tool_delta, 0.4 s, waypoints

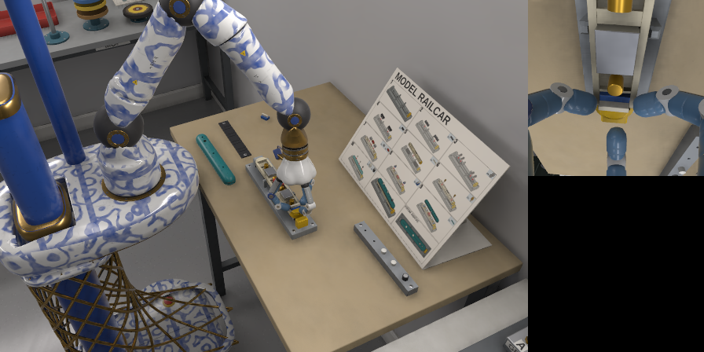R 53 896 865, 4 98 -21, 100 -5 -3, 32, tips 0 -27 133, 21 13 132, -17 11 130. Base. Camera 950, -2 67 74, 100 3 0

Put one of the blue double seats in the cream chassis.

R501499476500500495504t500499500i502501500m497502501 B500500500
